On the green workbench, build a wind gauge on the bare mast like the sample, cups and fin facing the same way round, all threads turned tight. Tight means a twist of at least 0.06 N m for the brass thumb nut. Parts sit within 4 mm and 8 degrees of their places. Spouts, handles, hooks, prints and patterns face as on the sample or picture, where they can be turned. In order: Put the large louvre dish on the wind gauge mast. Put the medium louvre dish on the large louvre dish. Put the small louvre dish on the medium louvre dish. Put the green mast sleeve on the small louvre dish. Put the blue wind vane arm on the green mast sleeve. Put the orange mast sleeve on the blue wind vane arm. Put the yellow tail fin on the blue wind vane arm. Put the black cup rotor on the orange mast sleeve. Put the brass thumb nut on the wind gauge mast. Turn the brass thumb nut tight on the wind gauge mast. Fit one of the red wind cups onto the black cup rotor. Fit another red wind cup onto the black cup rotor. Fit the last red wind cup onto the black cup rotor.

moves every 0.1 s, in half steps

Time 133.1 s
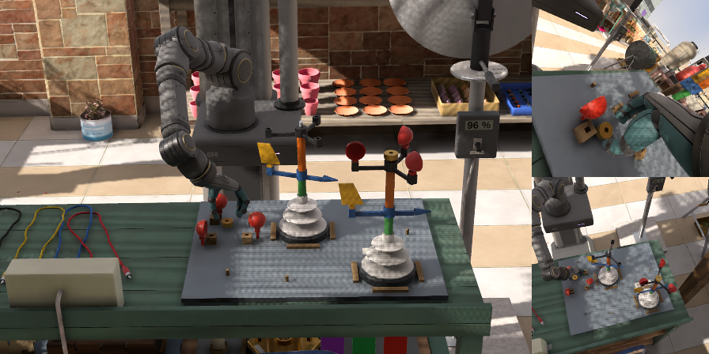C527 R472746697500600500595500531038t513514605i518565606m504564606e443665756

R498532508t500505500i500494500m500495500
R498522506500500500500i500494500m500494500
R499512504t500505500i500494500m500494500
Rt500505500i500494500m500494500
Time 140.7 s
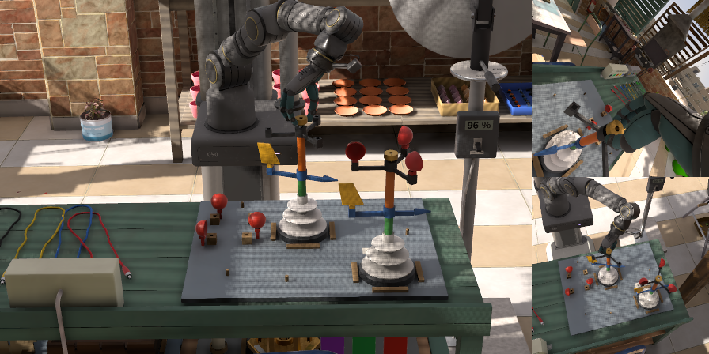C527 R514684688501600501406501467022t513520605i518555606m504554605e497654764

R498502499500480500500t500499500m500501500
R498500499500462500500t500498500i500502500m500502500
R498500499501442498500t500498500i500502500m500503500
R498498499503422497500t500495500i500506500m500507500
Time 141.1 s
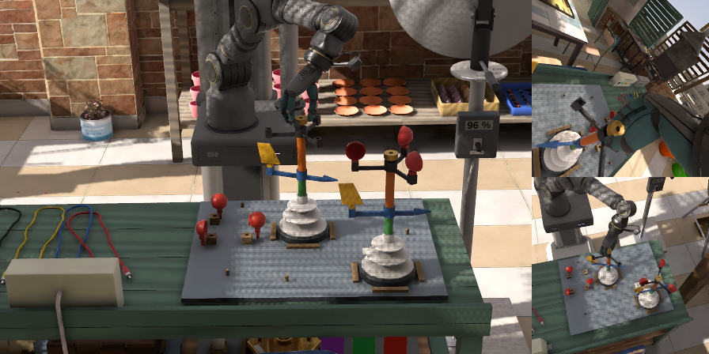C527 R514684688501600501415501447026t513518605i518557606m503557605e494648768

R498498499504404495500t500497500
R498496499509392492500t500499500
R500496500511384491500
R500496500513384492500
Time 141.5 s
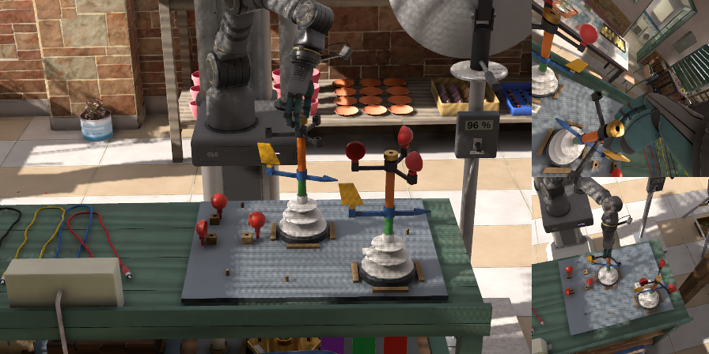C527 R515684688502600508460508409033t513516605i518562605m503562605e484639777

R501496498514388494500
R501496498514392496500
R501496498515392499500
R501496498514390502500
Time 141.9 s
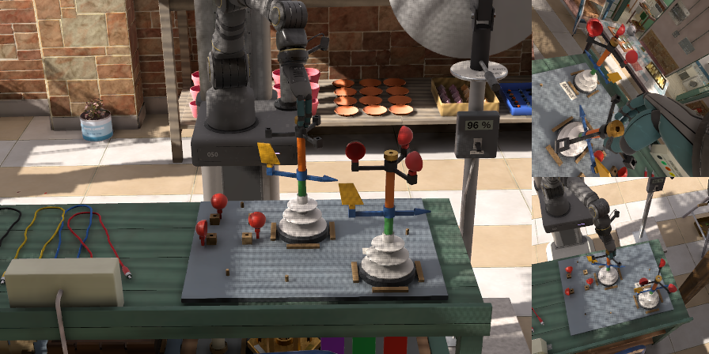C527 R515683689496599516519517403033t513516605i518562605m503562605e478637778

R500496500513384504500
R499498502511378506500e470534438
R499498502508372502500
R497498503504368501500
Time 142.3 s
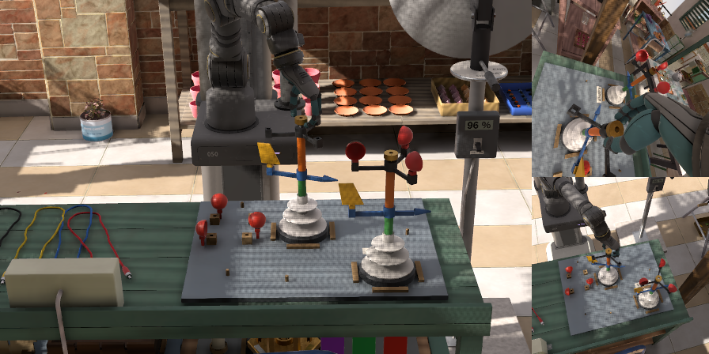C527 R515683689482597515575523438033t513516605i518562605m503562605e473642769

R497498503501368498500
R497500503501382498500
R497500503501404498500
R497502503500438500500
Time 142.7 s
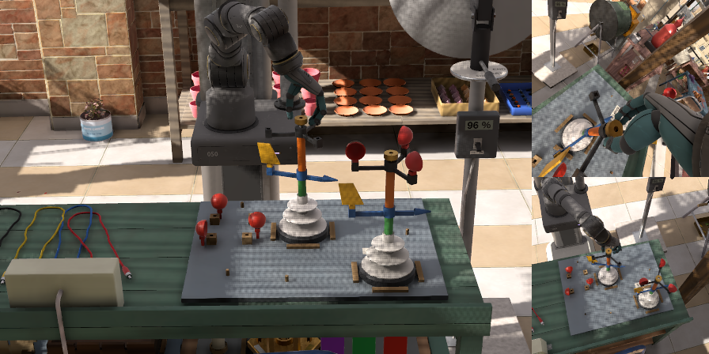C527 R515683689478597502597522495033t513516605i518562605m503562605e474652758

hold
R497500501500488500500
hold
hold
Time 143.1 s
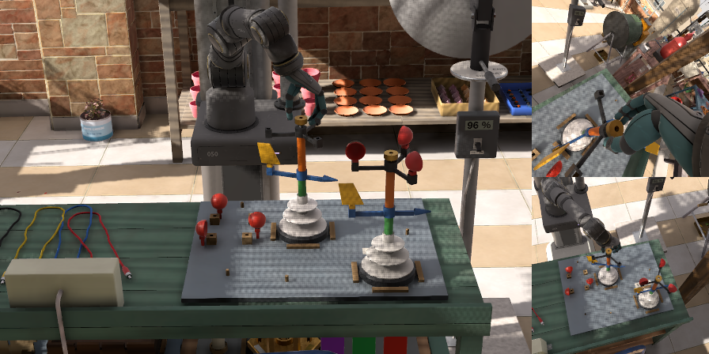C527 R515683689478597500597522504033t513516605i518562605m503562605e475655755

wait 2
Rt500507500i500494500m500495500
R497498501500504500500
R497498501500508500500t500507500i500494500m500495500
R498498499500514500500t500503500i500496500m500495500
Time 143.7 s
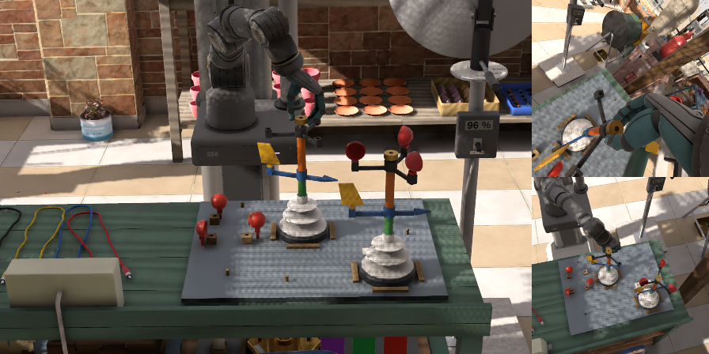C527 R515683689478597500597522502024t513521605i518558606m503558605e475655756

R498500499500532500500t500500499i500499500m500497500
R499500497500554500500t501505499i500496499m500499500
R499498497500584500500t501510497i500494498m500499499
R497498495500608500500t501512497i499493498m500498499
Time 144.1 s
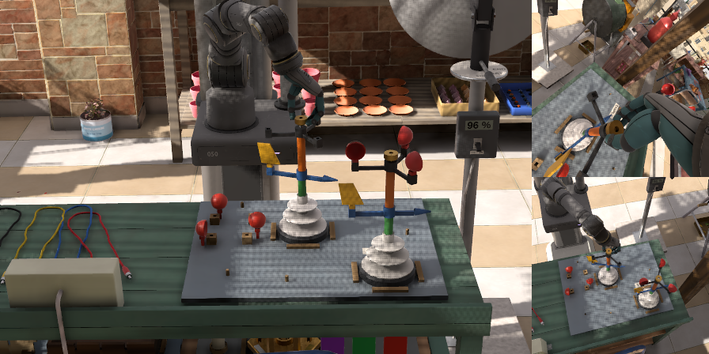C527 R515683689478597506595523477022t513522605i518556606m503557606e473649760

R497498495500622500500
R497498495498626499500i499493498m500497499
R497498495498624499500t501511497i500492498m500496499
R496498494498620499500t501512497
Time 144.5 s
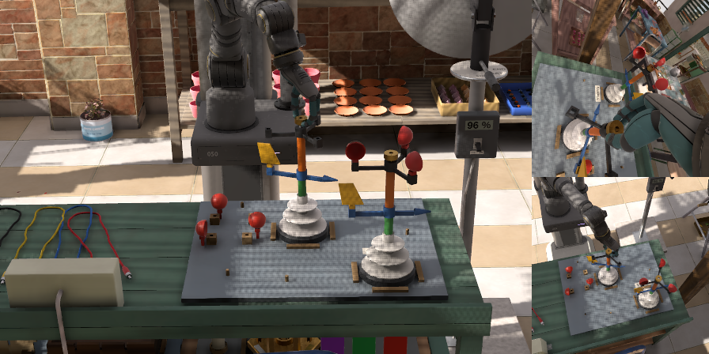C527 R515683689486597519559523423021t513523604i518556605m503557605e474641770

R495498496500618500500
R495498496500616500500
R494498498500618500500
R494498498497622501500
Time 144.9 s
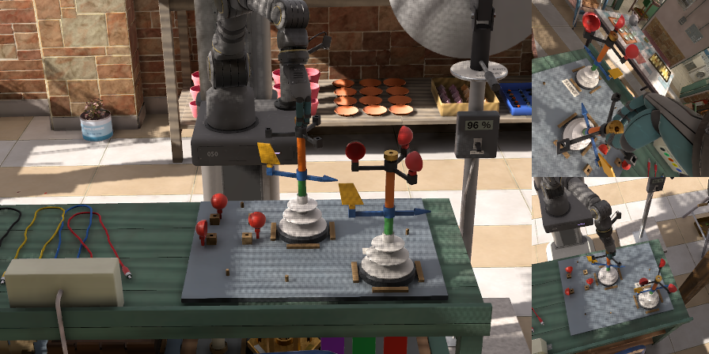C527 R515683688500597524499524403021t513523604i518556605m503557605e479639774

R492498498497628501500
R492498499499632502500
R492498499500632500500
R494498500500626500500
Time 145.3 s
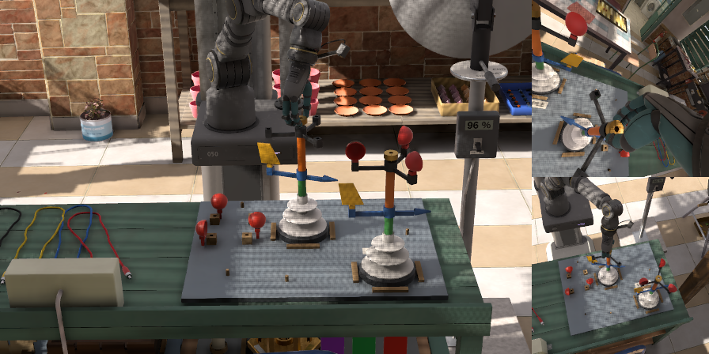C527 R515683688515597518435523428021t513522604i518556605m503557605e487644770

R495498503497608501500
R495500503499586502500
R495500503499556502500
hold
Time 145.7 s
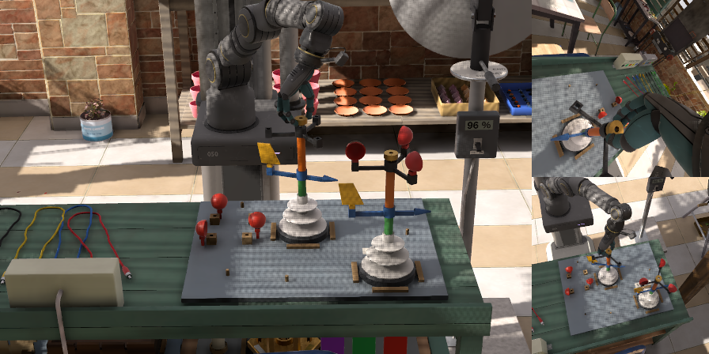C527 R514683688521597507407522470021t513522604i518556605m503557605e493653762

hold
hold
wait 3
R498498499501498498500t500506499i499496499m500498499
R498498499501496498500t499500500i500500501m500500501
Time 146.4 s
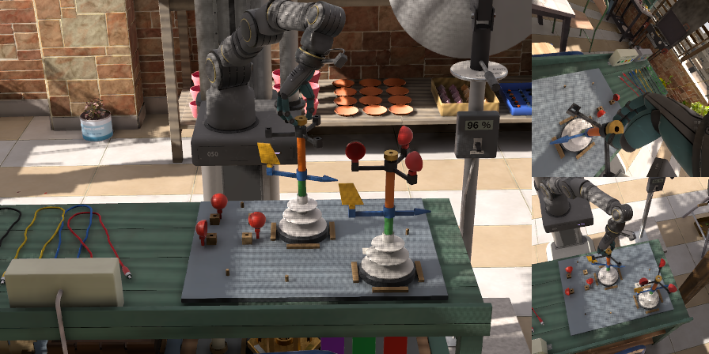C527 R514683688521598506406522475021t513522605i518556605m503557605e494654761

R498498499501484498500t500499500i500501500m500501500
R498498499500468500500t500499500i500502500m500502500
R499500497500436500500t500498499i500502499m500503499
R501498498500408500500t500497500i500503500m500503500
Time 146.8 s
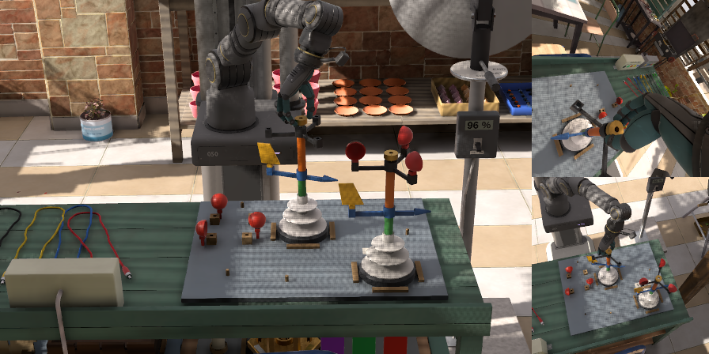C527 R515683688520597510411522460026t513520605i518558606m503559605e492651764

R501498498501382498500t500495500i500504500m500504500
R502498501499368497500t500497500
R502498501498362499500
R504498501498364499500
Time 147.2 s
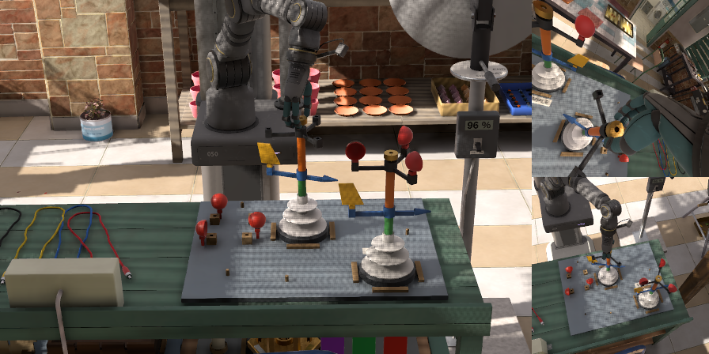C527 R515683688510597521457523413033t513516604i518562606m503562605e484641772

R504498501498370499500
R502498501500374500500e454494498
R501498503500376500500
R499500502500376500500
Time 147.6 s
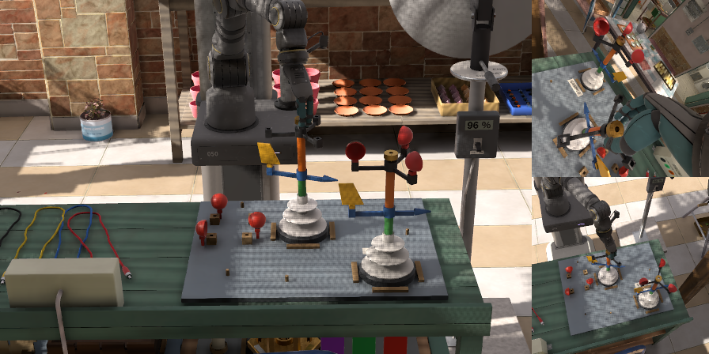C527 R515683689494597523525523406033t513516604i518562606m503563605e477639773

R499500504499372497500
R499498504499368497500
R499498504501364498500
R499498504501366498500
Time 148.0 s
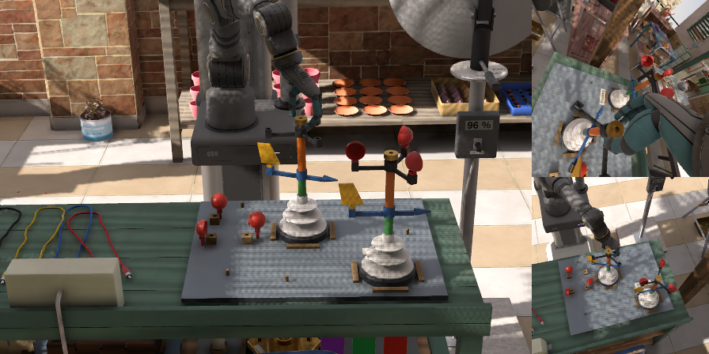C527 R515683689481597513581523447033t513516604i518562606m503563605e472644766

R497500503501380498500
R497500503501402498500
R497502503500436500500
hold
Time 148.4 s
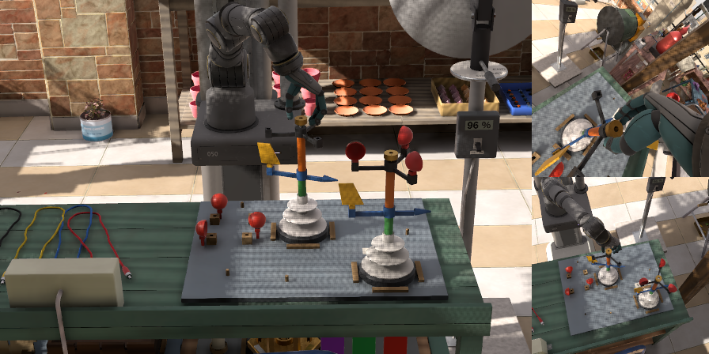C527 R515683689478598500598522501033t513516604i518562606m503563605e475654756

hold
R497498501
hold
hold
Rt500506500i500494500m500495500
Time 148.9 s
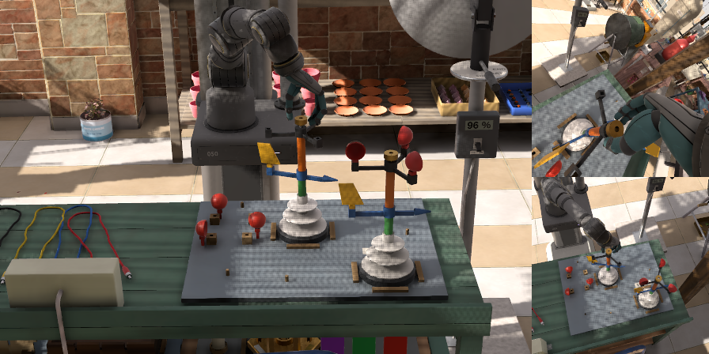C527 R515683689477597499597523506033t513516604i518562606m503563605e476655755

R498498499500502500500
R498498499500508500500i500494500m500495500
R498500499500514500500t500504500i500498500m500495500
R498500499500532500500t500499500m500494500
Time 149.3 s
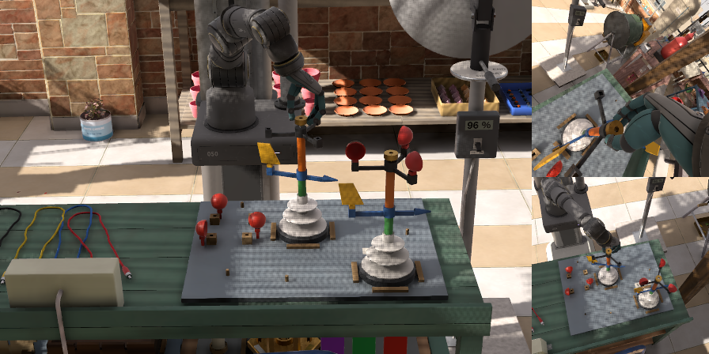C527 R515683689477597500597523503024t513521605i518557606m503557606e475655756

R499500497500552500500t500502499i499496499m500499499
R497498497500580500500t501506499i499494499m500499499
R497498495498604499500t501511498i499492498m501498499
R496498494498620499500
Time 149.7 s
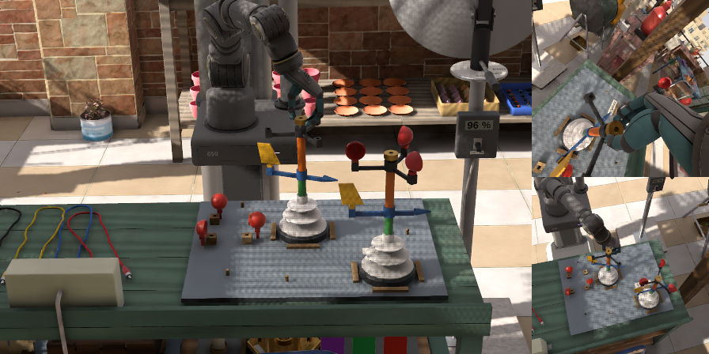C527 R515683689478597508591523467023t513521604i518556606m503557605e473647762

R496500494498626499500t501511498i500492498m500497499
R495500496498626499500t501511497
R495500496498622499500
R495498496498618499500i499491498
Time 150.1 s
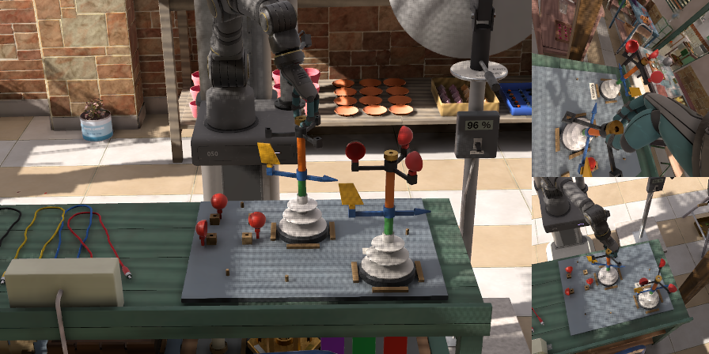C527 R515683689488597520548523416022t512522604i518556606m503556605e475640772

R495498496500616500500
R494498498500618500500
R492500498500620500500
R492500499498626499500
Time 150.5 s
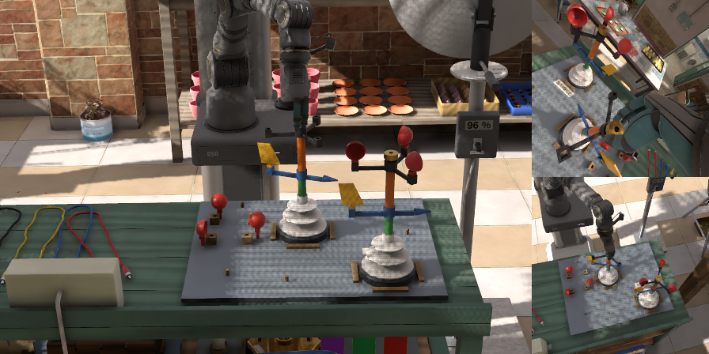C527 R515683688503597523487523404022t512522604i518556606m503556605e481639774

R492498499498630499500
R494498500500632500500
R494498500499628502500
R495500503499612502500
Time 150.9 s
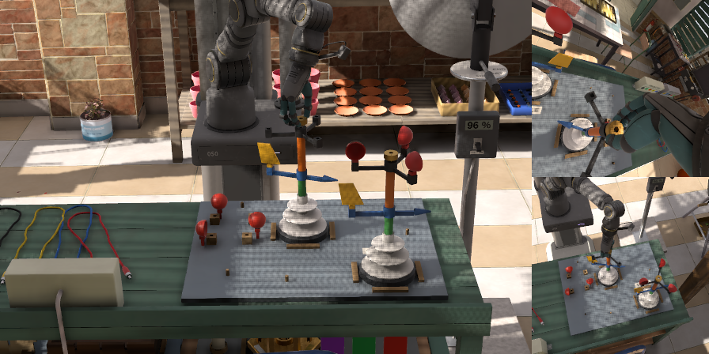C527 R515683688518597515426523437022t512521604i518556606m503556605e489645768

R495500503499592502500
R497500503500558500500
R497500501500530500500
hold
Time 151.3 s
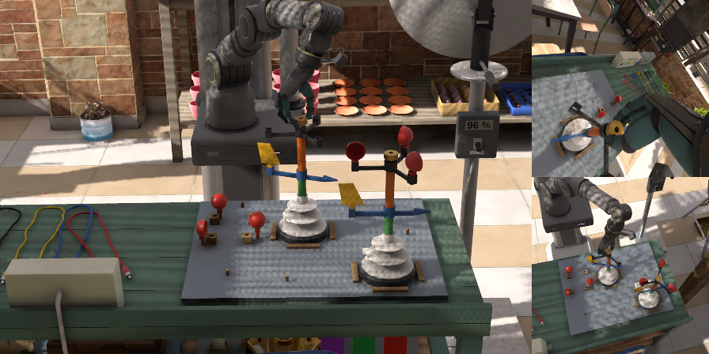C527 R514683688521597507407522471022t512521604i518556606m503556605e493653762

hold
hold
Rt502508498i500494498m500498499
R498498499500494500500t501503500i500498500m500499500
R498498499500482500500t500499500i500501500m500501500
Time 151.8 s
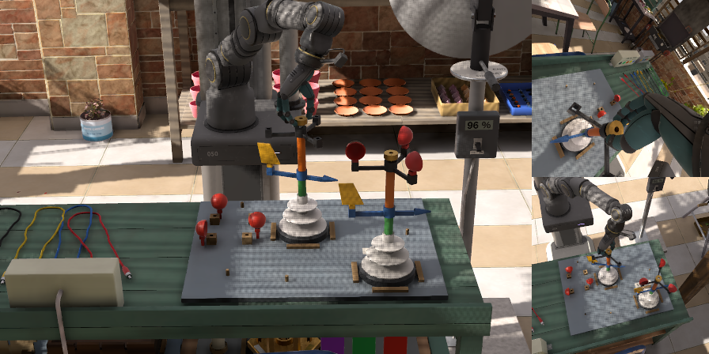C527 R514683688521598507407522472023t512521604i518556606m503556605e494653762

R498498499500466500500t500499500i500501500m500502500
R501500498501436498500t500498500i500502500m500502500
R501500498501408498500t500498500i500502500m500503500
R503500499501382498500t500496500i500506500m500504500e444442549
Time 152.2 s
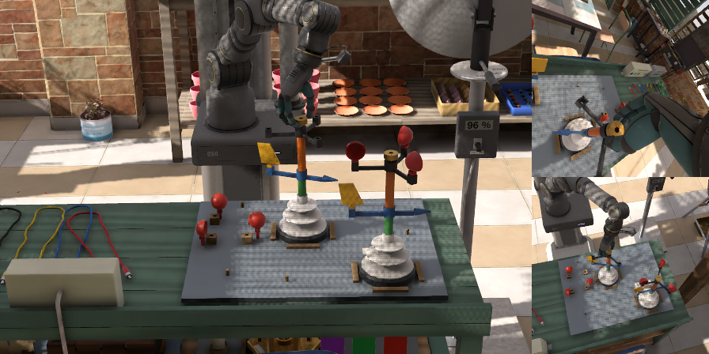C527 R515683688519597513419523446027t512519604i518559606m503559605e490647767

R502498501500370500500t500497500i500505499
R502498501498366499500t501498500i500503499
R502498501498368499500
R504498501498374499500t501500500i500499500m501500500
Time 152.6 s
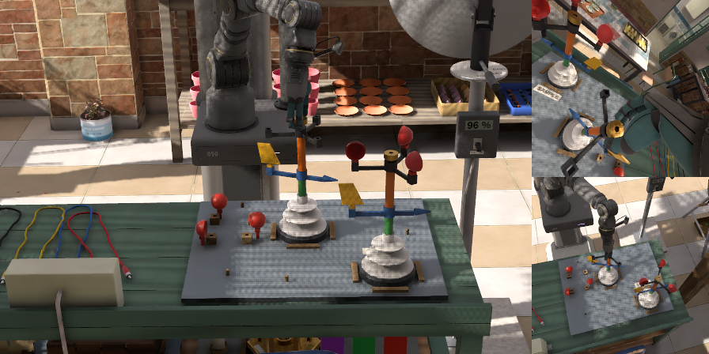C527 R515683688506597523476523406033t512516604i518563605m503562605e481640773

R502498501498378499500
R501498503500380500500
R499498502500380500500
R499498502500376500500
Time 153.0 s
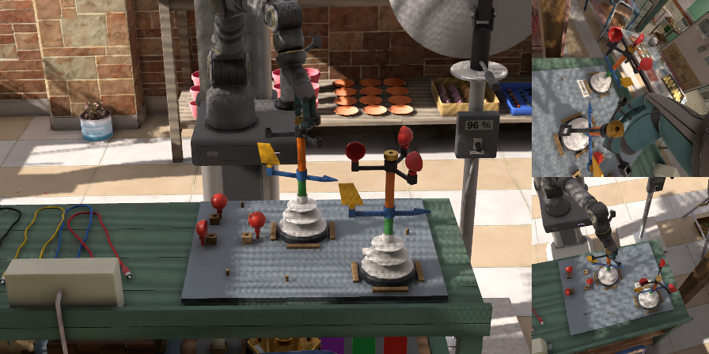C527 R515683689490597521541523412033t513516604i518562605m504562605e476640772

R499498504501372498500
R499500504501368498500
R499500504501368498500
R497500503501382498500
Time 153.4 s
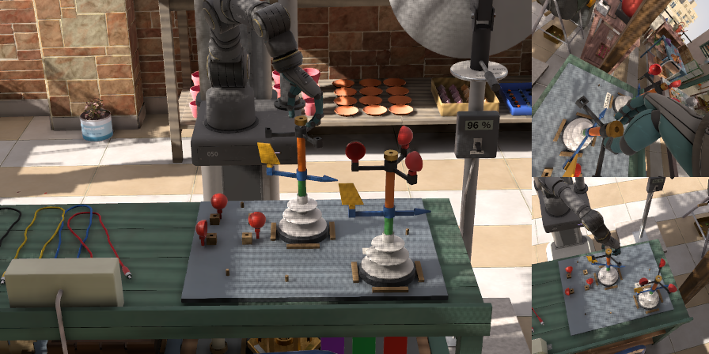C527 R515683689479597510589523461033t513516604i518562605m504562605e472646764

R497500503501402498500
R495500503500436500500
hold
R497500501500488500500
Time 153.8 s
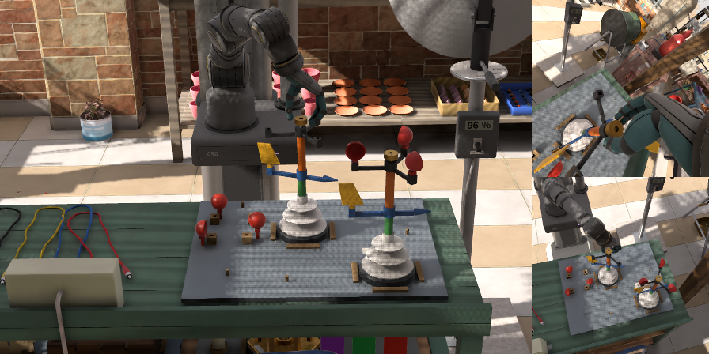C527 R515683689477597500597523503033t513516604i518562605m504562605e475654756

hold
hold
hold
Rt500505500i500495500m500495500
R498500499500502500500
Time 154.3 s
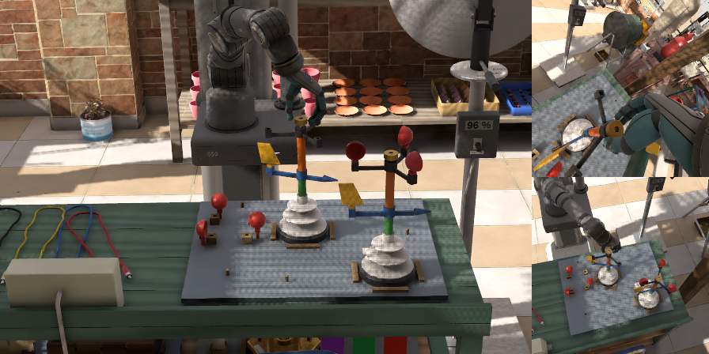C527 R515683689478597500597522504031t513517604i518561605m504561605e475655756

R498500499500508500500t500505500i500495500m500495500
R498500499500514500500t500504500i500494500m500495500
R498498499500532500500t500499500i500497500m500495500
R499498497500554500500t500503499i500498499m500499499
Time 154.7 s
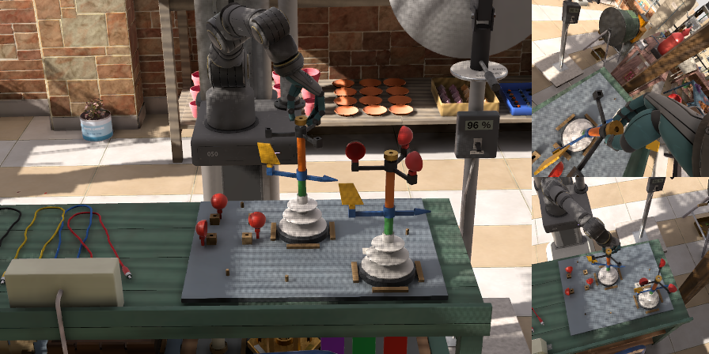C527 R515683689477597501597523497023t513520605i518556606m504556606e475653757

R497498497500584500500t501508498i500496498m500499498
R497498497498608499500t501513497i500494498m500498498
R497498497498622499500t501511498m500497499
R497498495498624499500m500496499
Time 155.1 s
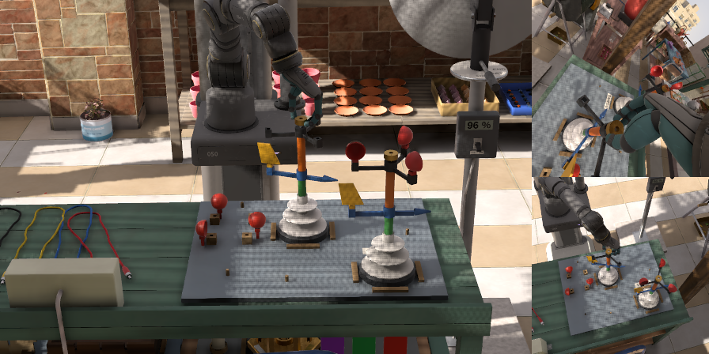C527 R515683689481597513582523448021t513522604i518556605m504557605e473644766

R496498494500622500500i499493499
R496498494500620500500
R495498496498618499500i499493498
R495498496498616499500
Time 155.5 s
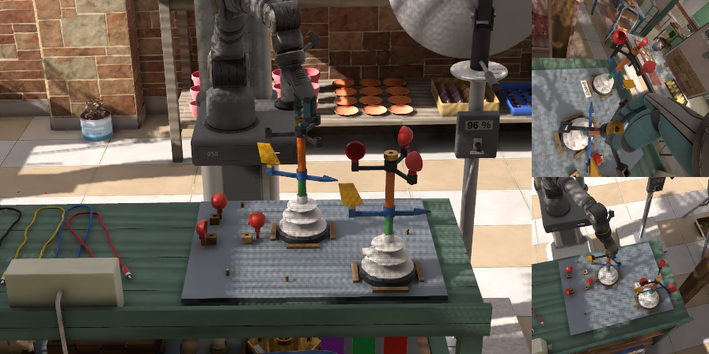C527 R515683688492597522531523408021t513522604i518555606m504556605e477639773

R494498498498616499500
R494498498500620500500
R492498499500626500500
R492498499499630502500
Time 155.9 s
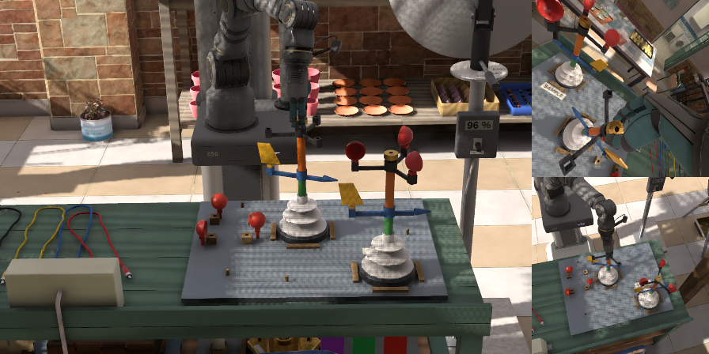C527 R515683688508597522468524408021t513522604i518555605m504556605e483640773

R494498500499630502500
R493500502499626502500
R495500503497610501500
R495500503497590501500
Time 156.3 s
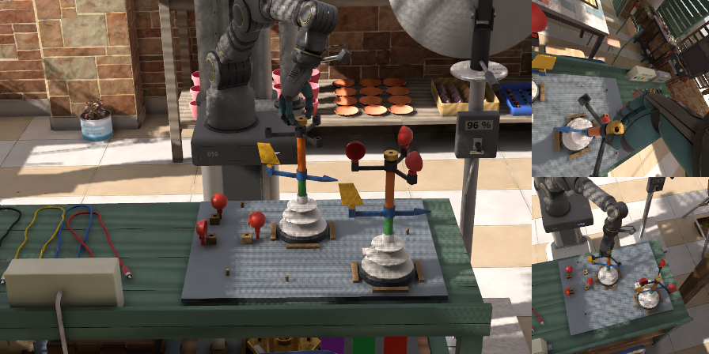C527 R515684688519597512416523451021t513522604i518555605m504556605e491648766

R497498503500558500500
R497498501500530500500
hold
hold
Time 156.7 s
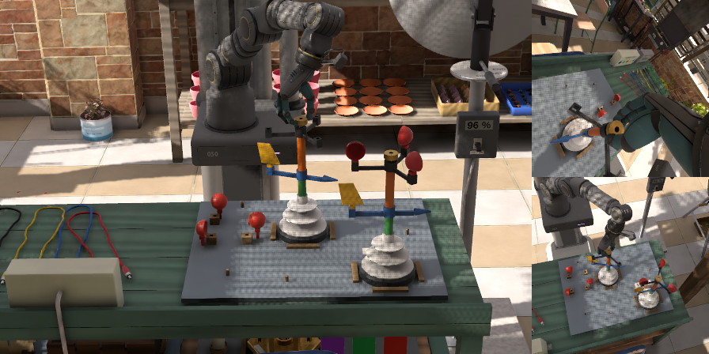C527 R514683688522597506406522473021t513522604i518555605m504556605e494654762

hold
R497498501500498500500t500508498i500495499m500497499
R498498499500494500500t500503500i500498500m500499500
R498498499500484500500t500499500i500501500m500501500
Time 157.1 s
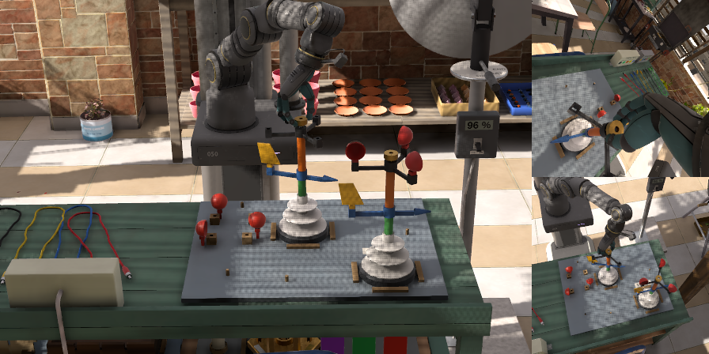C527 R514683688521598507407522472022t513521605i518556606m503557605e494653762

R498498499500468500500t500499500i500501500m500501500
R499500497501438498500t500498500i500502500m500502500
R501500498501408498500t500498500i500502500m500503500e454444544
R503500499501384498500t500496500i500504500m500504500
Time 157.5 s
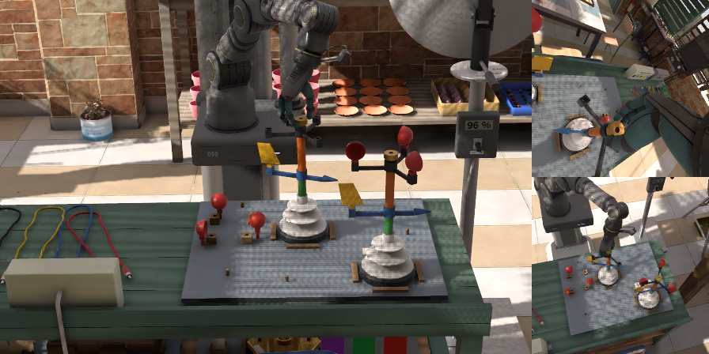C527 R515684688518597514422523441027t513519605i518558605m503559605e490648766

R502498501500370500500t500495500
R504498501498366499500t500497500
R502498501498368499500t500499500
R502498501498374499500i500501500
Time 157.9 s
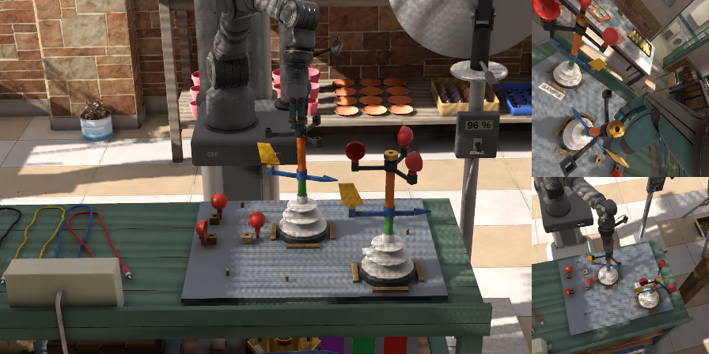C527 R515684688504597523482523404033t513516605i518561606m503562605e482640773

R502498501498378499500t500501500
R501498503500380500500
R501498503500380500500
R501498503500378500500
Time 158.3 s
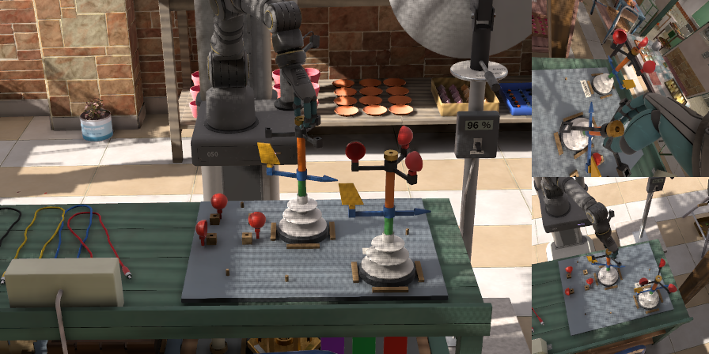C527 R515684689489597520546523414033t513516605i518562606m503562605e476640773

R499498504501374498500
R499500504501368498500
R497500503501368498500
R497500503499380497500
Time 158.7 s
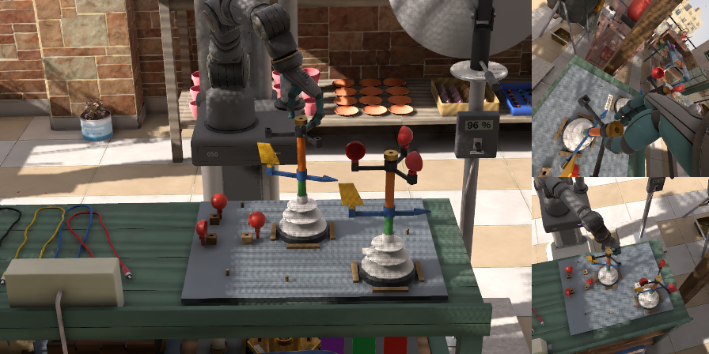C527 R515683689478597508591523466033t513516605i518562606m503562605e473646764

R495500503499400497500
R495500503500434500500
hold
hold
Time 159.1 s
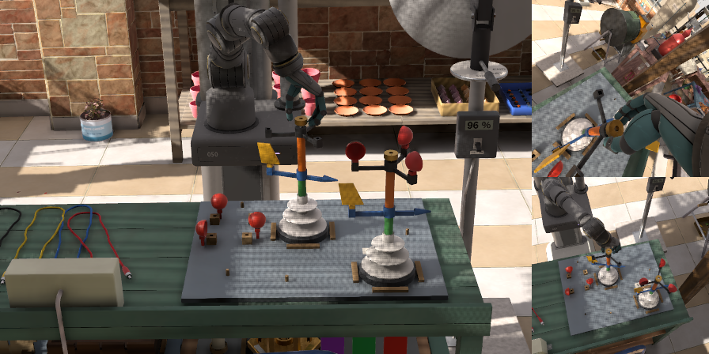C527 R515684689477597500597523501033t513516605i518562606m503562605e475654757

hold
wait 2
Rt500506500i500494500m500495500
R500498500500502500500
R500498500500508500500t500506500i500494500m500495500
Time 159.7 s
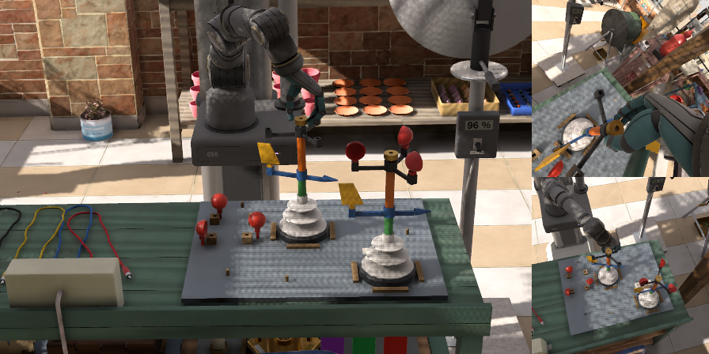C527 R515684689477597500597523502025t513520605i518558606m503558605e475654756

R498498499500516500500t500503500i500499500m500495500
R498500499500534500500t500500499m500494500
R499500497500554500500t500504499i499496499m500499499
R499500497500582500500t500509498i499493498m500498498
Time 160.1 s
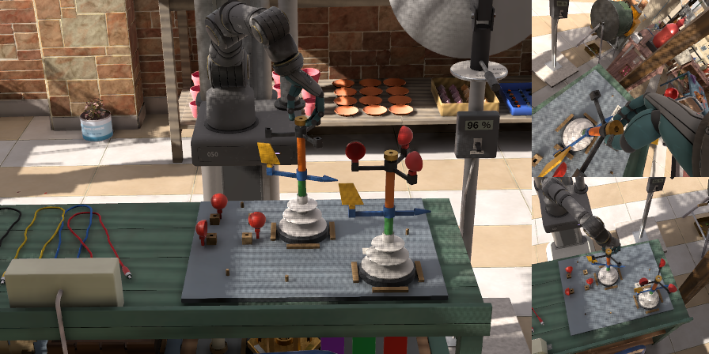C527 R515684689477597504596523486024t513520605i518557606m503556606e474651759

R497498497498606499500t501513497i499491498m500498498
R497498495498620499500t501511497i500494498
R496498494498624499500i500493498
R496498494498622499500m500497499
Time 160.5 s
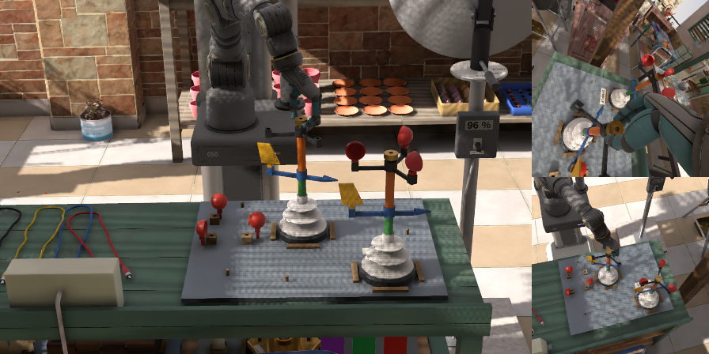C527 R515684689483597516571523433022t512522604i518556605m503556605e474642769

R495498496498618499500t501511498i500492498
R495498496498616499500
R495498496498614499500
R494498498500616500500
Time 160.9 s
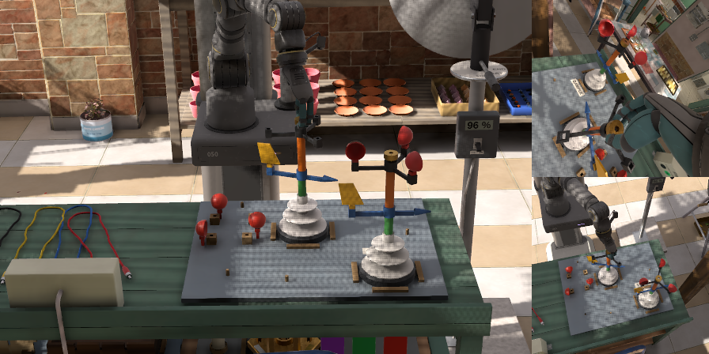C527 R515684688496597523515523404022t512522605i518556605m503556605e478639774

R494498498500618500500t501512497i499492498
R494498498500624500500
R494498498498628499500
R494498500498630499500
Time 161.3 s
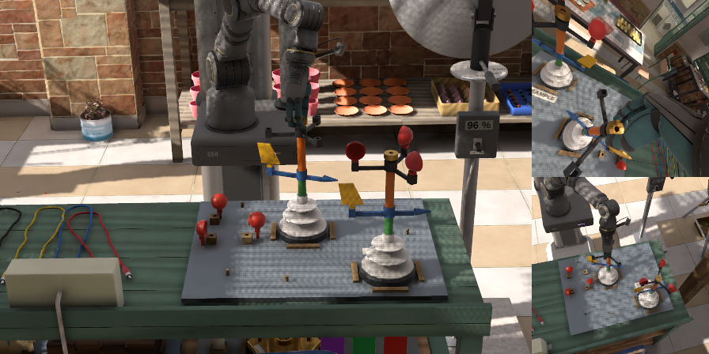C527 R515684688511597520451523416022t512522605i518556605m503556605e485642772

R494498500497626501500
R493498502499610502500
R495498503499588502500
R495500503500556500500
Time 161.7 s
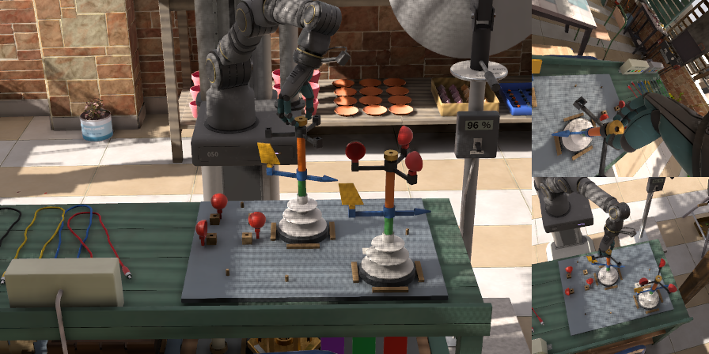C527 R514684688520598509411522461022t512522605i518556605m503556605e492650764

hold
hold
hold
hold
